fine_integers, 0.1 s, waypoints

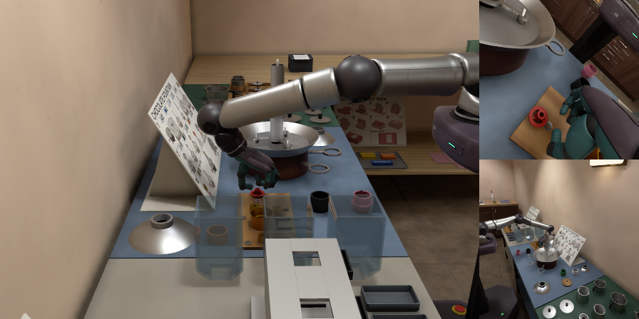R 604 -8 39, 0 0 -100, -100 -10 0, 15, tips 17 26 106, 17 67 108, 7 44 74, -10 40 66, -21 39 59. Base. Camera 658 1208 642, 0 -92 -39, -100 1 -1
60445,-778,3907,23275,-21077,-4,1451,1743,2598,10612,1719,6742,10768,652,4357,7439,-998,4012,6583,-2139,3938,5949,0,0,0

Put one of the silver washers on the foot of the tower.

60517,-682,3820,23319,-21008,-25,1478,1734,2581,10612,1717,6740,10761,654,4224,7296,-998,4011,6587,-2114,3942,5960,59,70,-7
